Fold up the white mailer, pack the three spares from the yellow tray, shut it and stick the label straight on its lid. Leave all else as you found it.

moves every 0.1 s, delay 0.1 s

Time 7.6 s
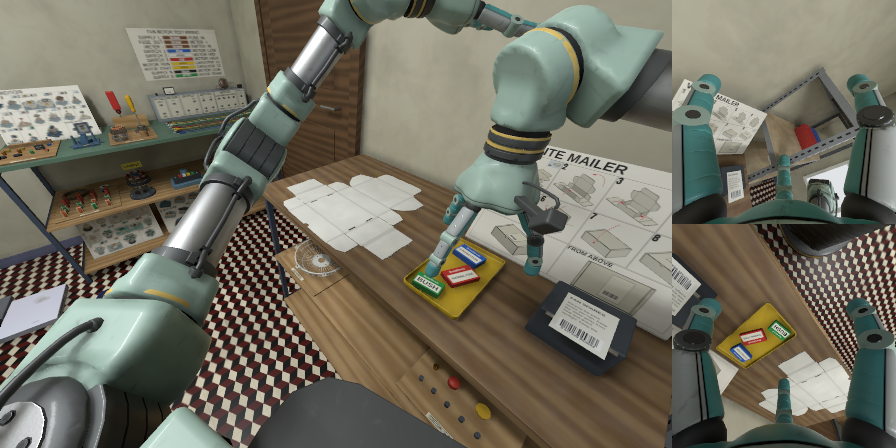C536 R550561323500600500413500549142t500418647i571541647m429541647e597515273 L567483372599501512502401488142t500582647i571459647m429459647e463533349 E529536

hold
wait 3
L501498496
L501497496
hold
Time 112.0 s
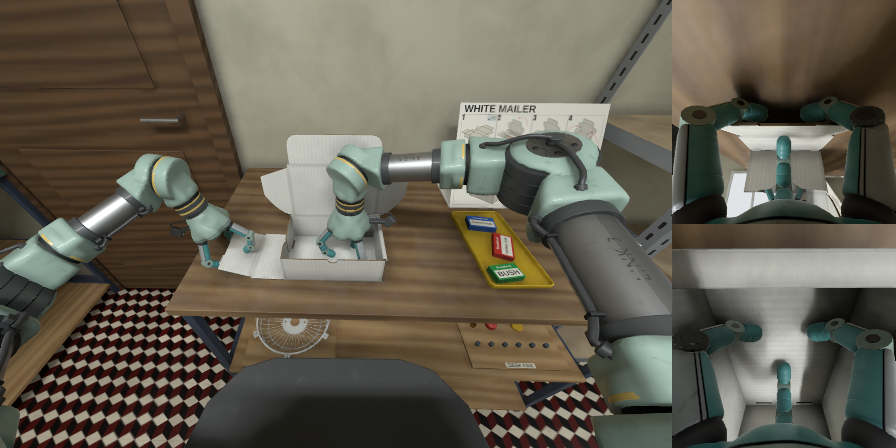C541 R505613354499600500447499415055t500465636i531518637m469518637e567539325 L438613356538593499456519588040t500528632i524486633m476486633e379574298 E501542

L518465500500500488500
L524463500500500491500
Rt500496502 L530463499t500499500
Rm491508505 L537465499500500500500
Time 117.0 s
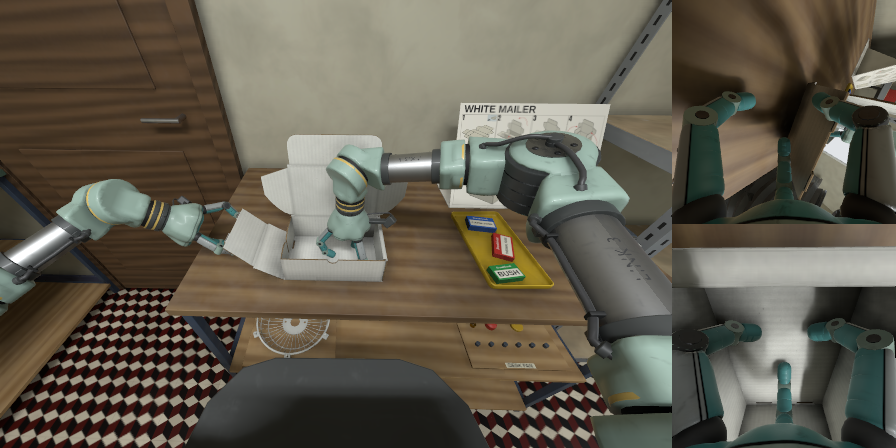C541 R505614354500600500447500415056t500465636i531519637m469518637e567539325 L439602360572563528529436571072t500544647i538478646m462478647e367576281 E501542

L538476500500503493500
L538467500500503494500
Ri502499504m488508504 L537469500500503494500
L536479500
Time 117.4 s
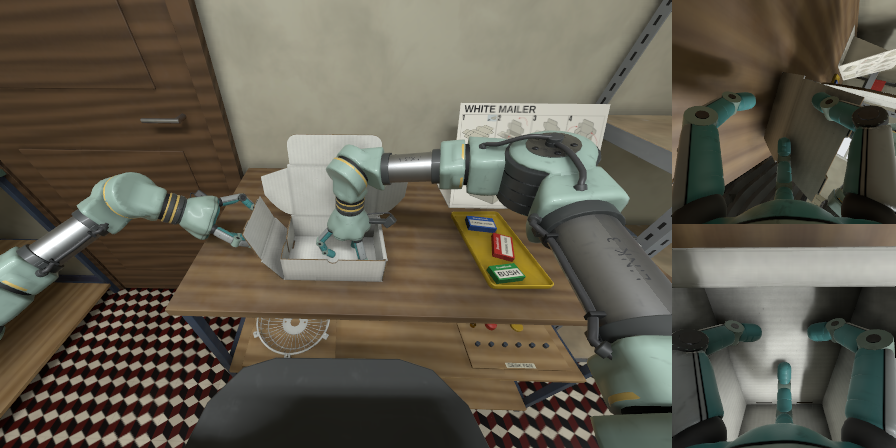C541 R505614354500600500447500415056t500465636i531519637m469518637e567539325 L452594360578558526526434570072t500544647i538478646m462478647e371577287 E501542

L534487500500500500500
L531493499500499503500
L526498499500498505500
Rm488508505 L521501499500497505500m498501500
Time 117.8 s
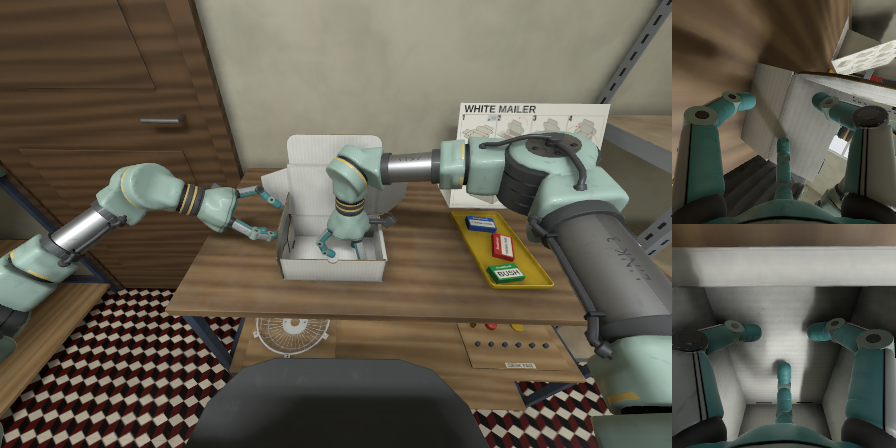C541 R505614354500600500447500415056t500464636i531518637m469518637e567539325 L461591360577558526527434570072t500544647i538478646m463478647e374577291 E501542

Rm488507505 L516504499
L515505500500498503500
L516508500500498503500m494501501
Rt500501501 L519509501500498504500m493501502
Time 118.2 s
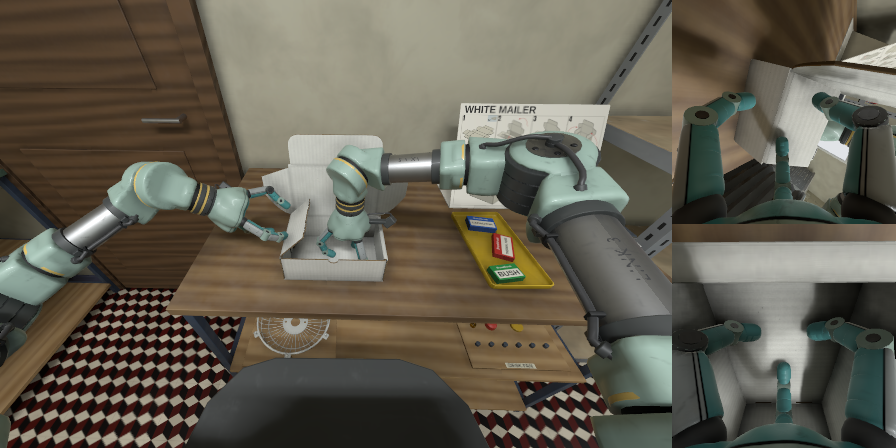C541 R505614355500600500447500415056t500464637i532517637m469518637e567539325 L466592360574562527528435570070t500544647i538478646m466479645e377576295 E501542

Ri501500504 L522509501500497504500m492500502
Ri501500504 L519506500501497504500m494497502
L512504499m496496502
Lm497496502
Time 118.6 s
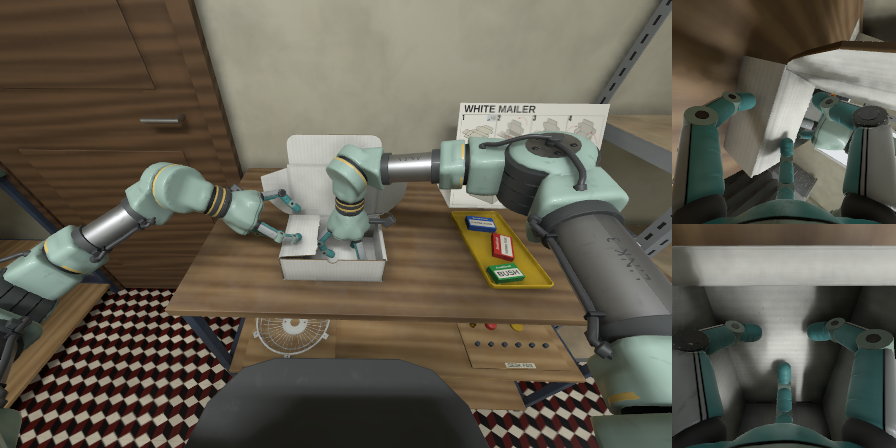C541 R505614354499600500447499415056t500465637i532518637m468519637e567539325 L471594359571564529529436571073t500544647i538478646m459481647e379577298 E501542

L502501500500500501500m499496501
Lm500496501
Lm501495500
Lt500496495i496503495m505497497
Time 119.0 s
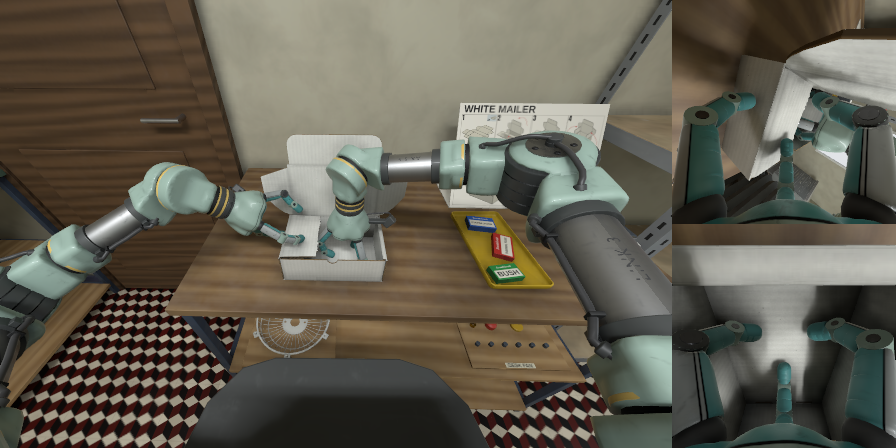C541 R505614354499600500447500415056t500465637i532518637m468519637e567539325 L472594359570565529529436571074t500544647i538478646m458480647e380576298 E501542

L501501500t500491491i489506486m513503487
Rt500499501i501500504m489506504 L501503500t500489488i490506487m512503488
L500504500t500491491i498501496m511503491
L501504499t500494500i499501505m503499505
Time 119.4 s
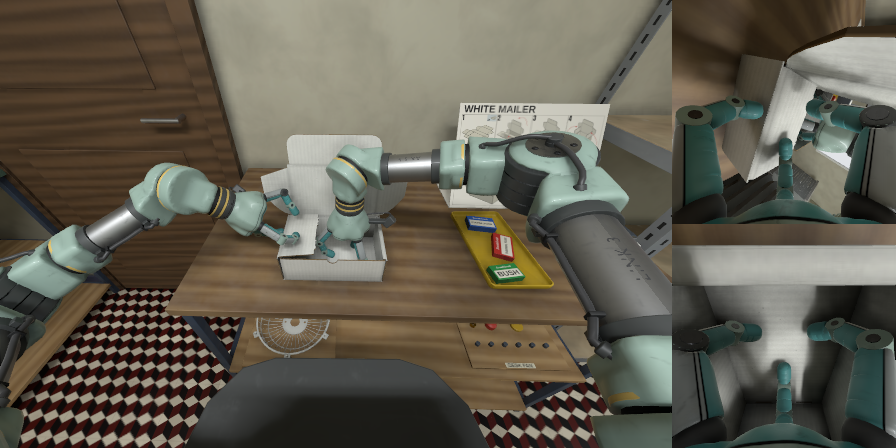C541 R505614354499600500447500415056t500465637i532518637m468518637e567539325 L472594359570565529529436571051t500534636i528484634m469484636e380577298 E501542

L501504498t500502505
Lt500501502i495503499m504500502
L501503498t500499498i494503496m505500498
L501503498t500499497i497502496m503499497
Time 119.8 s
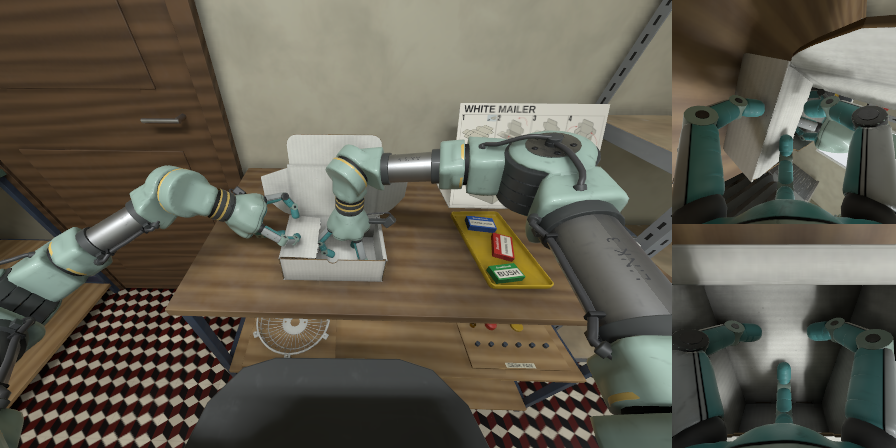C541 R505614354499600500448500415056t500465637i532518637m468518637e567539325 L472595359570565529529436571047t500532637i527485638m471487639e380577298 E501542

L501502498t500499498i497501497m503498498
L501502498
Rm490506504 L500501498
Lt500499499i498500498m502497499
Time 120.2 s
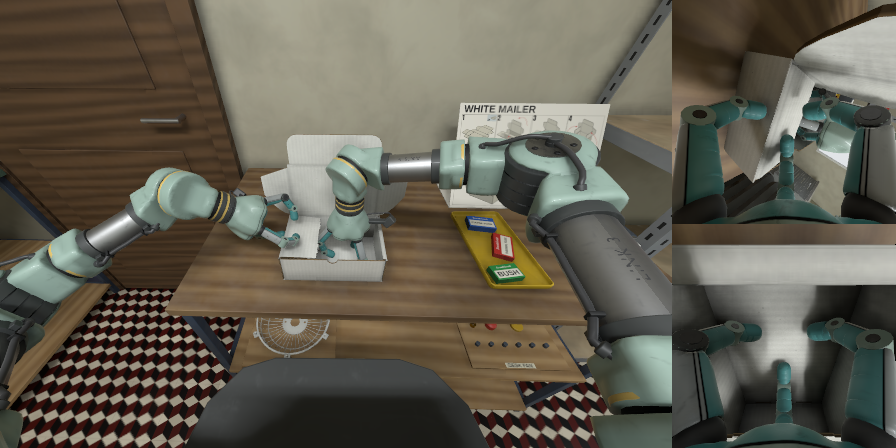C541 R505614354499600500448500415056t500465637i532518637m468518637e567539325 L472596358570565529529436571045t500531635i526486635m472489637e379578297 E501542

Li498501498m503497499
Lt500499499i498501498m503497499
Ri500500504 Lt500498496i496502496m504497496
Lt500495496i493503496m506499494
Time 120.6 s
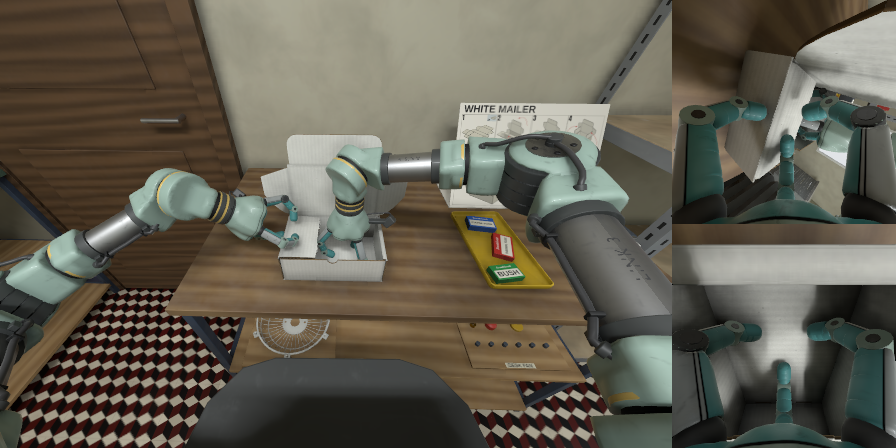C541 R505614354499600500447500415056t500465637i532518637m468518637e567539325 L472596358570565529529436571042t500529633i526486633m473489635e379578297 E501542

L500500500500501497500t500501499i500499499m500496497
Rt500499501 L498500500500504490500i502498501m499495499
L497500499499507485500m498494501
L495500499499509481500t500501501m498493502
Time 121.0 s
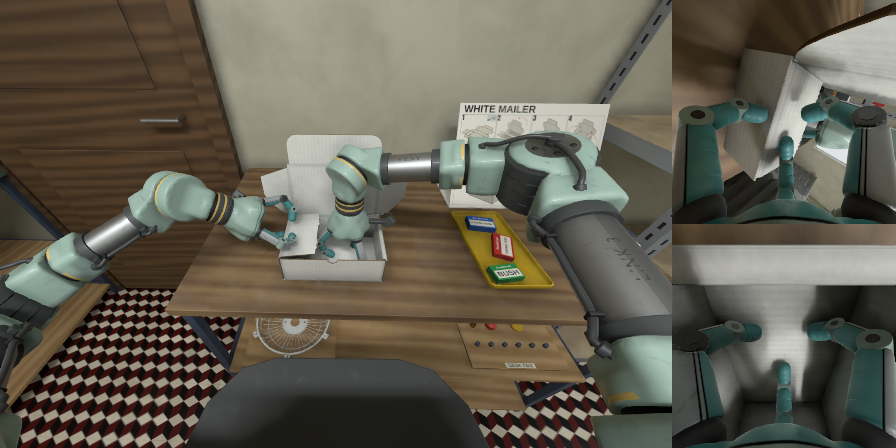C541 R505614354499600500448499415056t500465637i532518637m468518637e567539325 L472596357576559526527434570043t500530632i526485632m474488631e378580295 E501542

L495501500500509482500m499493502
L496506500500507485500
L498509501501505490500m500494502
Ri500501504m491506504 L499512500m501494502
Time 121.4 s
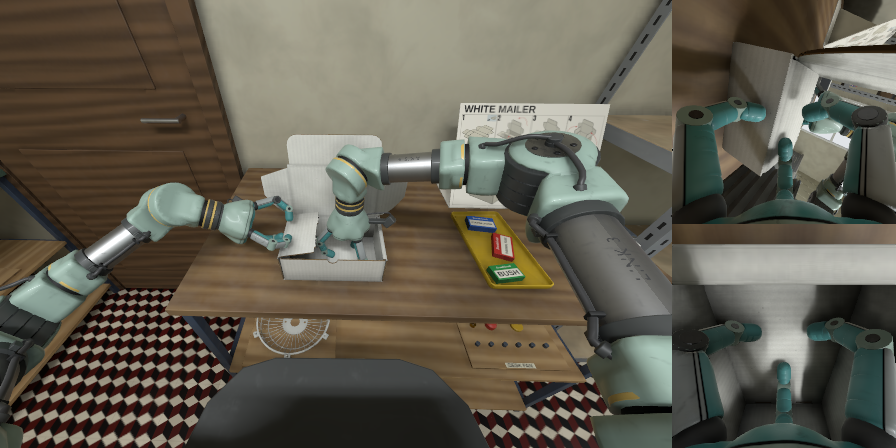C541 R505614354499600500448500415056t500465637i532518637m468518637e567539325 L471596357587545519521430569045t500530633i526485632m472486632e378587292 E501542

L500511500500501497500
Lm503493501
Rt500498502 Lm504493501
hold
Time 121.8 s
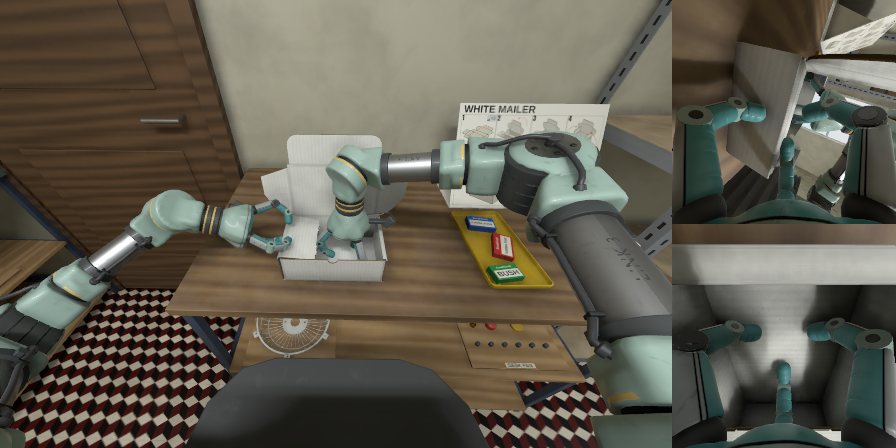C541 R505614355499600500448500415056t500465637i532518637m468518637e567539325 L470598357589542518519430569045t500530633i526485632m471488632e379588291 E501542

Lm505492501
Rm491505504
Ri500501503 L501505501i500500501m506491501
L501506502
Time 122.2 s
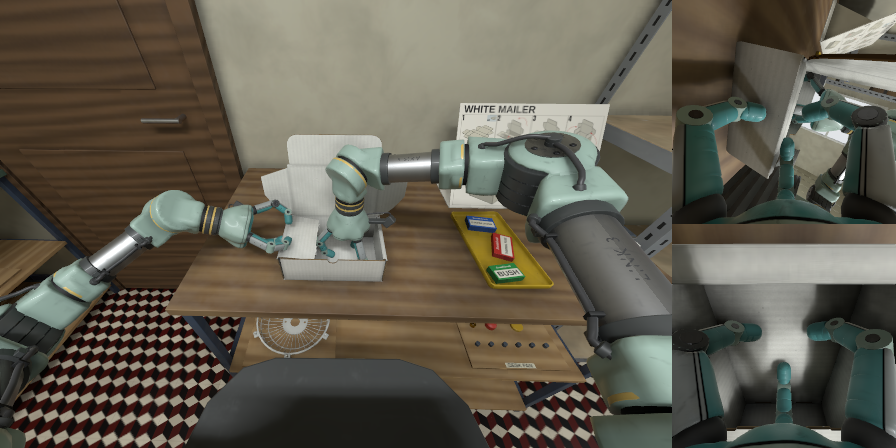C541 R505614355500600500448500415056t500465637i531518637m468518637e567539325 L470598357589542518519430569045t500530633i526485632m471488632e379588291 E501542

L502508502m506490501
L502509502501500502500m507490501
L502509502
Rt500498501 L503509502m508489501
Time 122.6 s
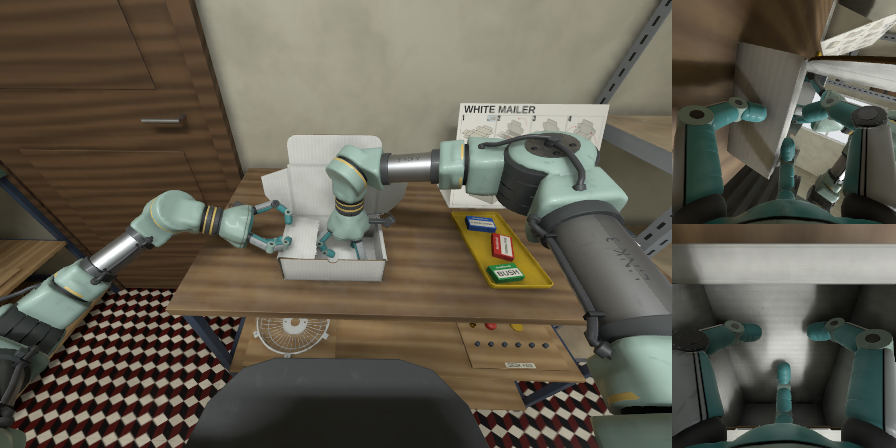C541 R505614355500600500448500415056t500465637i531518637m468518637e567539326 L470598357589542518520430569045t500530633i526485633m470488632e379588291 E501542

L503509502501499502500m509489501
hold
Rm492505503 Lm510489501
Ri500502503 Lm511488501
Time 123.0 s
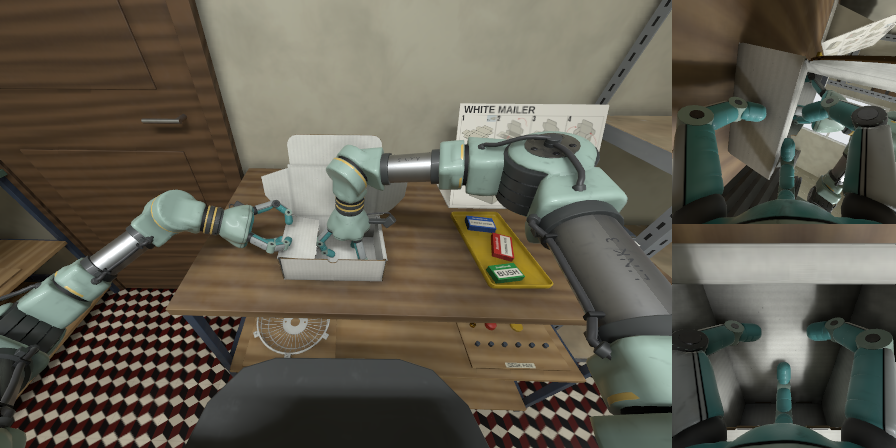C541 R505614355499600500448500415056t500464637i532518637m468518637e567540326 L470598358589543518520430569046t500530633i526485633m470488632e379588291 E501542

hold
Rm492506504 L503507502501498505500t500494500m509495501
L505505502501495512500m507498501
L506503503501493515500t500494500
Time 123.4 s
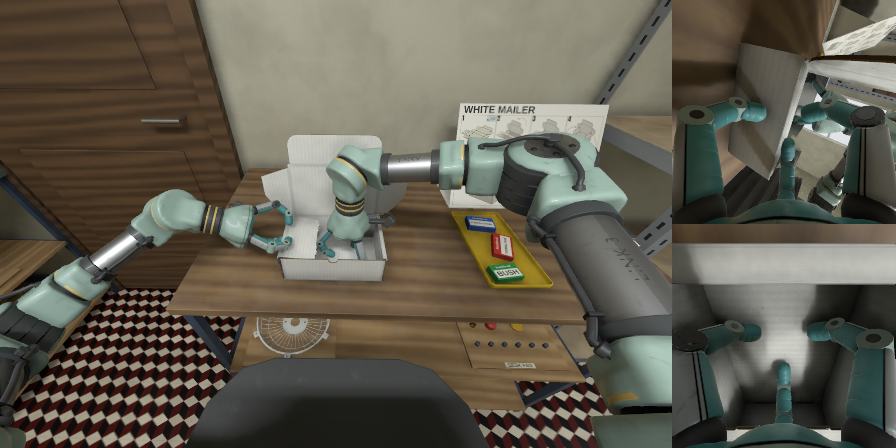C541 R505614355499600500448500415056t500464636i532518637m468518637e567540326 L471599358586547519522431569042t500526633i526485633m470490632e379587292 E501542

L505503503501494514500t500496500i499500500m508497501
L504505502501496511500
L502507501500497510500t500498500i500501500m508496501
L502509501500497510500t500498500m508496501
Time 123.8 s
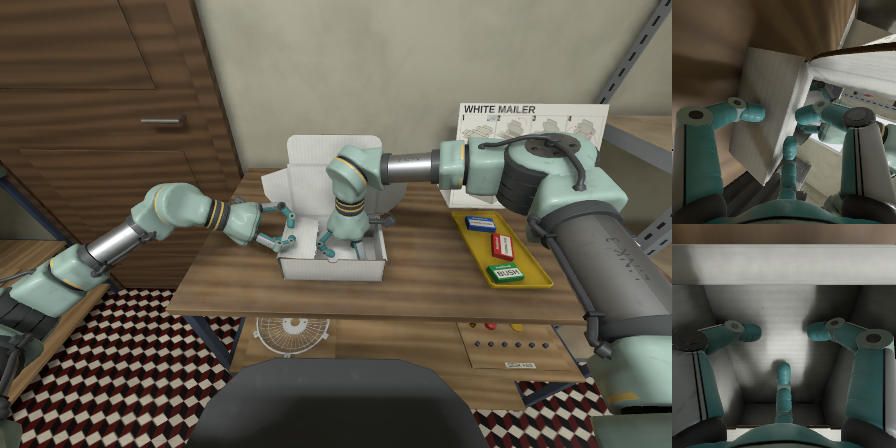C541 R505614355499600500448500415056t500464636i532518637m468518637e567540326 L471599358578558524527434570037t500522633i526484633m473492632e379582295 E501542

Rt500499502i500502504 L502508502500496512500i500501500m508496501
L501509501500495515500t500503500m508497501
L501510501499494518500
Rt500498502m493505504 L500510501499494520500m508497500
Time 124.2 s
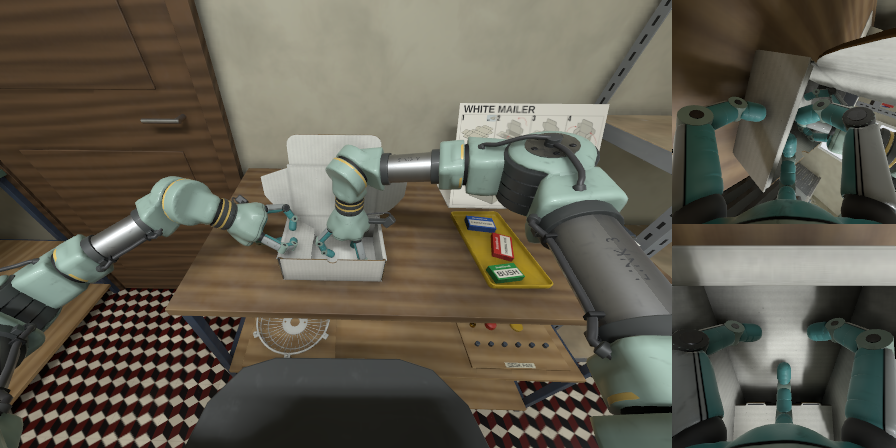C541 R504614355499600500448500415056t500465637i531518637m468519637e567539325 L471602358567569527533439572036t500524633i526485633m476493633e380578298 E501542

L500509502499493521500m508498500
L499508502500493522500m508498500
L499508502500493522500m508498500
L498508502500493523500m508499500
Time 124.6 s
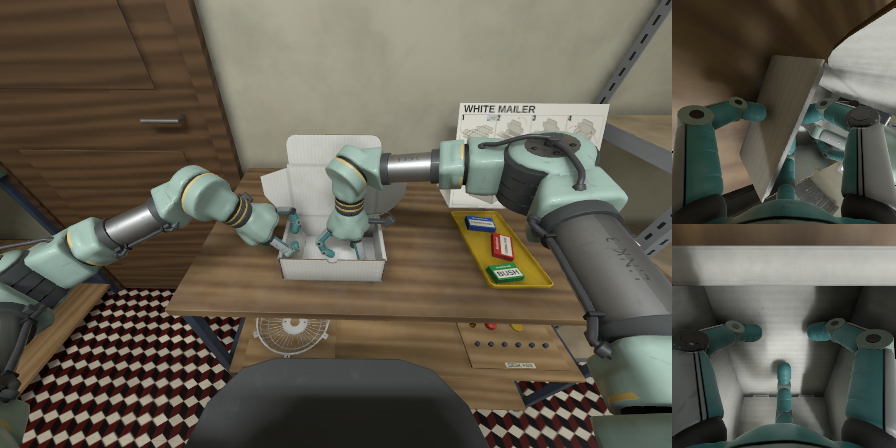C541 R504614355499600500448500415056t500465637i531518637m468519637e566539325 L471605358547583531541448575034t500525633i526485633m481494633e384571305 E501542

L498508501499493524500
L498509501499493524500m508499500
Rm493504504 L497510501498493523500m508499499
L496512501498494522500m509498499
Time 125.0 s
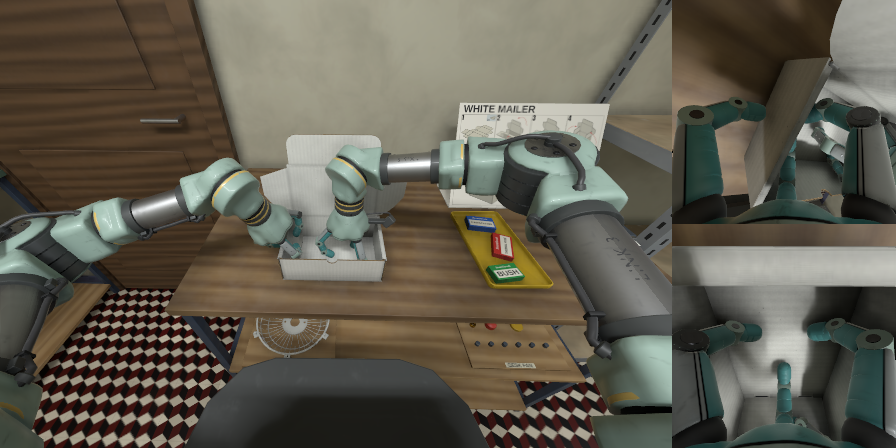C541 R504614355499600500448500415056t500465637i531518637m468519637e566539325 L471607358522592533548460578033t500525633i526485633m483498633e393562313 E501542

Rt500497502 L495513501498494521500
Rm494504503 L494514500498495518500m509497500
L493514500498496514500m509496500
L493512500498498509500m509495501
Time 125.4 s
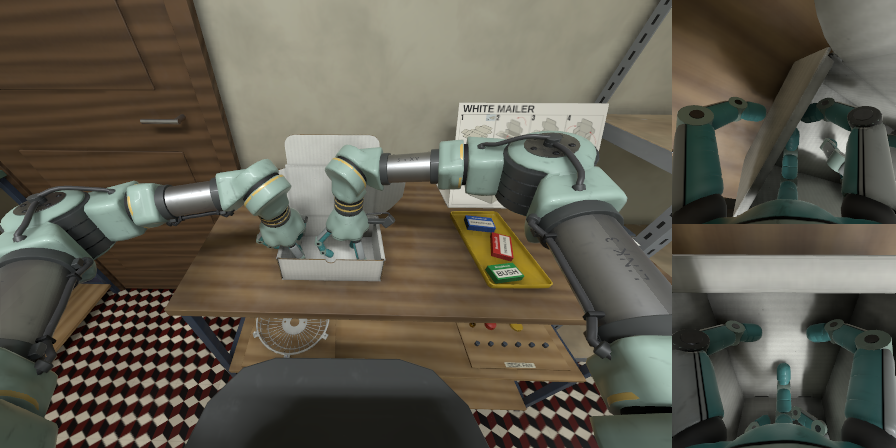C541 R504614355499600500448500415056t500465637i529519637m466519637e566539325 L470610358502595532551471581032t500526633i526485633m485502632e402556319 E501542

Rm497503503 Lm510494501
Ri503500503 L492508501498499503500m509494501
Rt500496501i504500503m498502503 Lm509493501
Lm510493501
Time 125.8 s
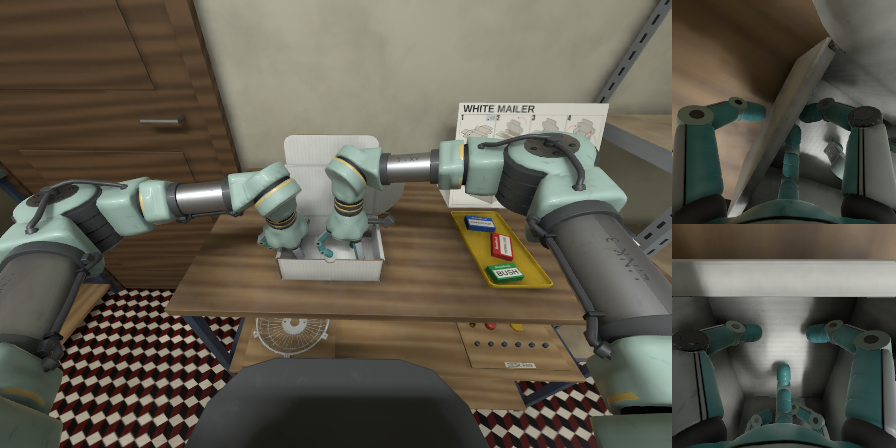C541 R504614355499600500448500415056t500465637i529519637m466519637e566539325 L471610357499595531553474581031t500526633i526485633m486504632e404555320 E501542

Ri505500504m499502503
L492506502m510493501
Rt500497502i506501504m500502503 L496505503498500498500t500494497i494503497m511494497
L499504504498501495500t500486492i483509490m520499488
Rm501502503 L498502503498502492500t500480488i476514483m527503478
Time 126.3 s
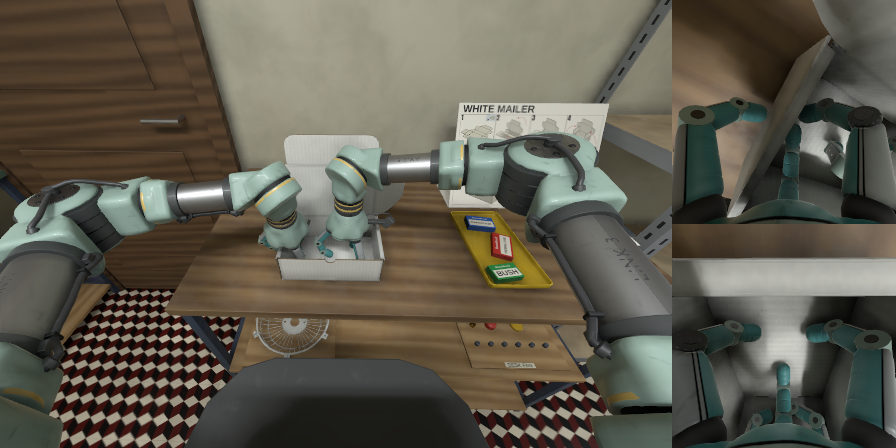C541 R504614355499600500447499415057t500464636i530518637m466519637e566540325 L471611357501595530553474581024t500522631i522487631m488504631e403556320 E501542

Ri507501504 L496499502498503491500t500481488i477513483m528505476
Rm501502503 L495497501499503490500t500484491i477515483m523503483
L497497500499503491500t500486493i480514485m523505483
Rm500502503 L498498500500501494500t500485492i481514485m525506480
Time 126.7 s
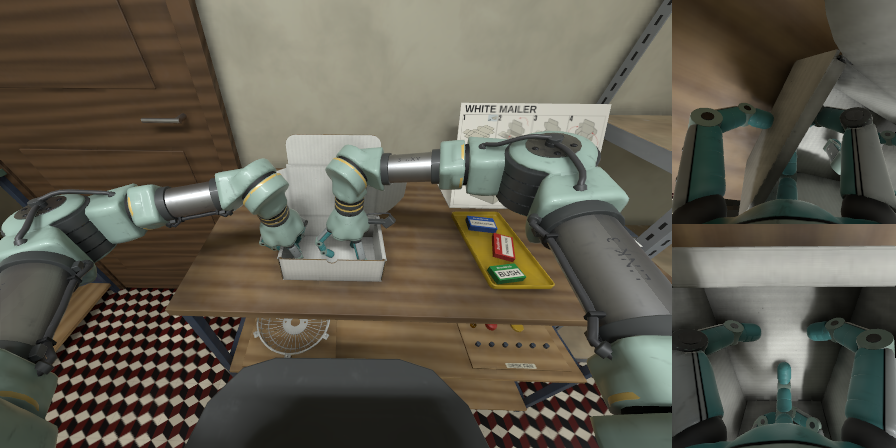C541 R504614354499600500447500415057t500464636i532518637m469518637e567539325 L471611357510595528553471580012t500515629i516488629m494504629e400559317 E501542

L499499500t500484491i481514484m526507478
L499500500500500500500t500484489i480514483m527508476
Rt500498502 L499501500500499503500t500483489m527509475
L499503501500498506500t500483488i480514482
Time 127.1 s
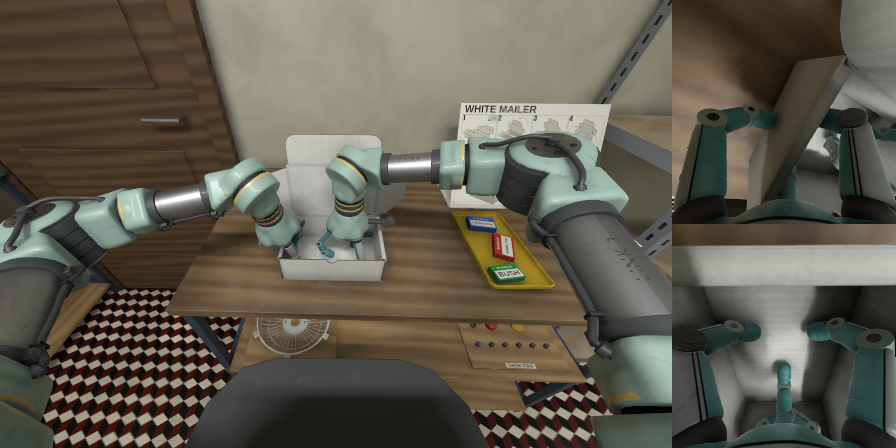C541 R504614354499600500447500415057t500464636i532518637m469518637e567539325 L470610357513595528552469579007t500513631i513491630m496503631e397560316 E501542

L499503501500497508500t500483487i480513482m528510473
L499505501500497510500t500482487
Rm500501502 L499506501500497510500
Rt500498502i504502504 L498506502500497508500t500482486i479513481
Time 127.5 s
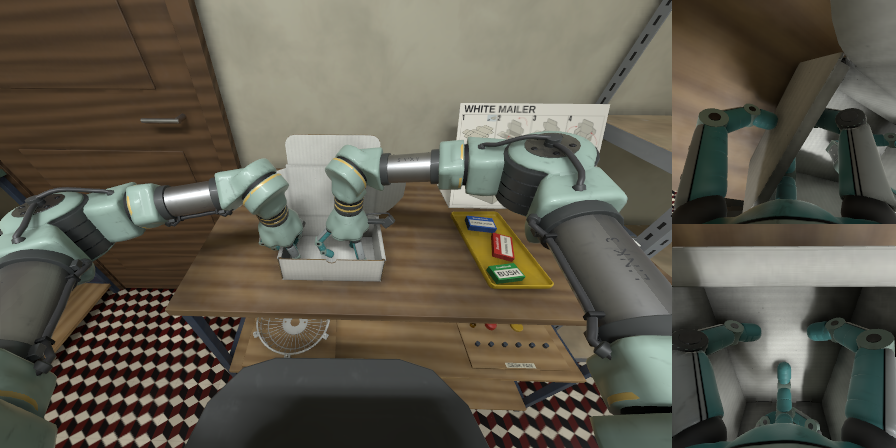C541 R504614355499600501447500415056t500464637i532518637m469518637e567539325 L470611358505596529553473580007t500512631i513491630m496503632e400558318 E501542

Ri504502505
hold
hold
L498507501499499504500
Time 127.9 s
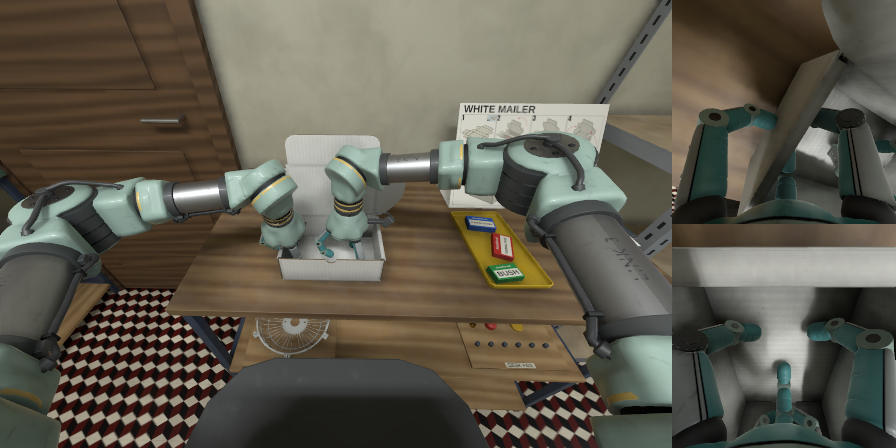C541 R504614355499600500448500415056t500464637i531518637m468518637e566539325 L470611358500596530553475581007t500512631i513491630m495503632e403555320 E501542

L498509501499499506500
L498511501499499508500
Rt500499502 L498512501500499507500
L498513501499500506500i479513482
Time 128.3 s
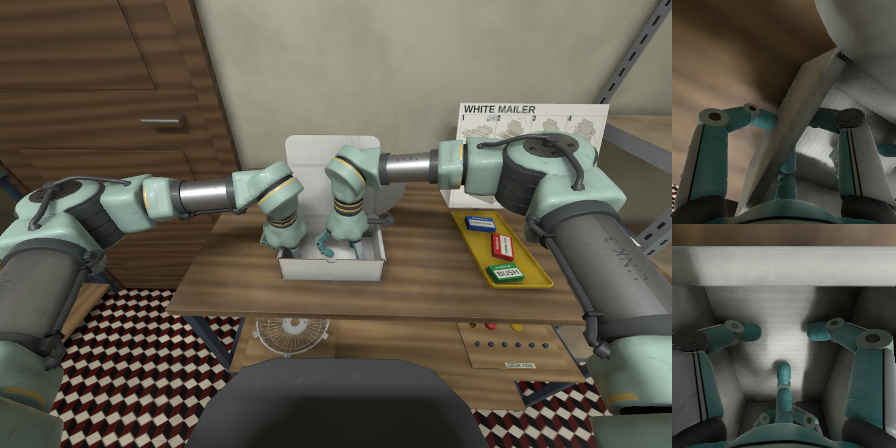C541 R504614355499600500448500415056t500464637i531518637m468518637e566539326 L469611358493595530554478581007t500512631i513491629m495504632e406554321 E501542

L498512501499500505500
L497512501i479513483
hold
hold
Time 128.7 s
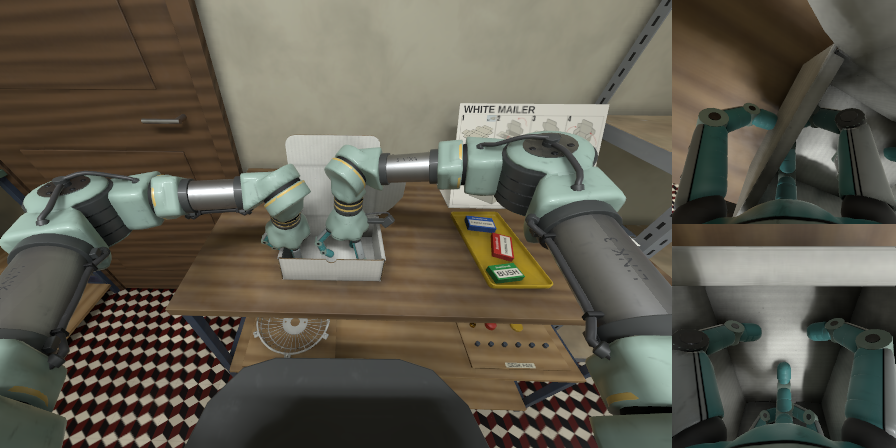C541 R504614355499600501448500415056t500464637i531518637m468518638e566539326 L469612358490595530555480581007t500512631i513491629m495504632e408553322 E501542

Ri505502504m501501501 L498511501t500486490i483510488m522509480
L498509501t500495497i493504497m509503495
L498508501t500501500i500500501m500500501
L499505501499499501500t500502500i501499500m499499500
Rm501500501 L500500500t500502499i503498500m498498499
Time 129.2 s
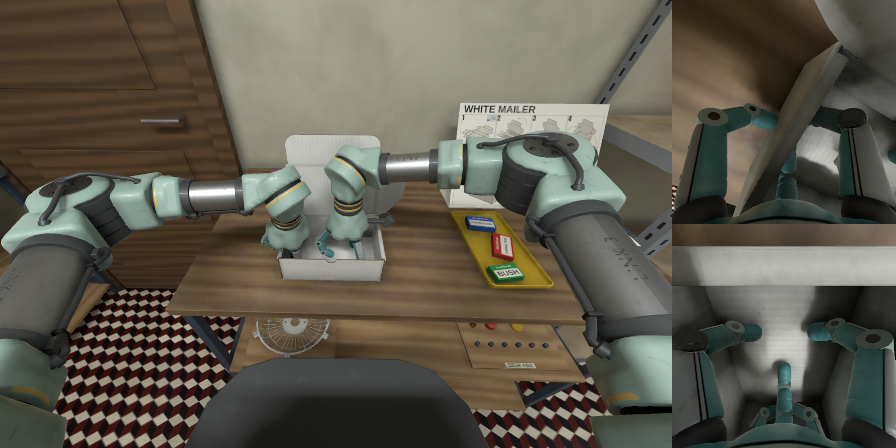C541 R504614355500600500448500415056t500465637i532519637m469519637e566539325 L469613358490595529555481581009t500515632i514492630m494504632e408553322 E501542

Rt500497502 L501496499t500503499i504498500m497497499
L502494499t500510500i512494502m485488500
Ri505501504m501499501 L502495499t500517503i518490512m474481501
Lt500514502i513493509m478482501
